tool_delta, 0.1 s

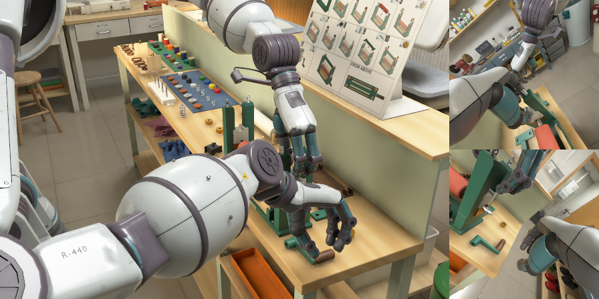R 168 578 689, 22 97 -9, 88 -15 44, 25, tips 21 35 153, 30 80 155, 5 80 154. L 133 499 864, 4 100 -5, -37 6 93, 33, tips 22 -31 152, 30 -85 154, 6 -85 154. Base. Camera 672, -2 47 88, 100 4 0

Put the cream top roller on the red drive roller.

R500499500500500500501t501500500i500500499m500500500 L503498453502499496508t500505500i500495500m500494500 B500500500
